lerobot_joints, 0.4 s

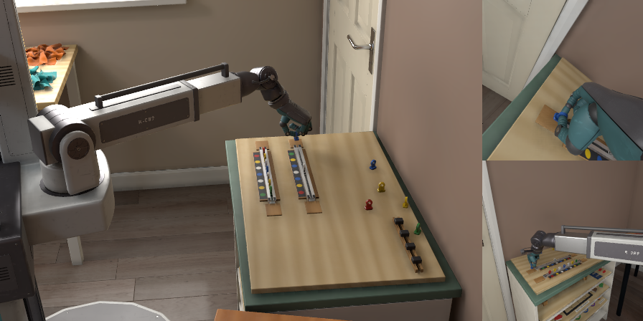R joints -18 89 125 -21 -62 41, 724 171 824, -6 3 -100, 95 -31 -6, 0, tips 17 41 104, 20 54 103, 7 33 70, -8 29 64, -17 31 56. Torso joints 543. Base. Camera 72 -1527 1793, 23 84 -50, 96 -29 -3
{"j1.pos": -17.8, "j2.pos": 88.9, "j3.pos": 125.1, "j4.pos": -20.8, "j5.pos": -62.2, "j6.pos": 41.2, "grip.pos": 0, "thumb_x.pos": 17.2, "thumb_y.pos": 40.8, "thumb_z.pos": 104.0, "index_x.pos": 19.6, "index_y.pos": 54.0, "index_z.pos": 103.4, "middle_x.pos": 6.7, "middle_y.pos": 32.5, "middle_z.pos": 70.2, "ring_x.pos": -7.5, "ring_y.pos": 28.8, "ring_z.pos": 64.0, "little_x.pos": -16.8, "little_y.pos": 31.3, "little_z.pos": 56.3, "t1.pos": 542.9, "forward.pos": 0.0, "left.pos": 0.0, "turn_left.pos": 0.0}

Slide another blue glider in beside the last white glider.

{"j1.pos": -17.9, "j2.pos": 88.0, "j3.pos": 127.5, "j4.pos": -21.0, "j5.pos": -61.9, "j6.pos": 41.7, "grip.pos": 0, "thumb_x.pos": 20.6, "thumb_y.pos": 58.8, "thumb_z.pos": 89.1, "index_x.pos": 24.1, "index_y.pos": 35.4, "index_z.pos": 86.4, "middle_x.pos": 6.7, "middle_y.pos": 31.6, "middle_z.pos": 67.6, "ring_x.pos": -8.5, "ring_y.pos": 28.3, "ring_z.pos": 61.5, "little_x.pos": -16.8, "little_y.pos": 31.3, "little_z.pos": 54.7, "t1.pos": 542.9, "forward.pos": 0.1, "left.pos": 0.0, "turn_left.pos": 0.0}
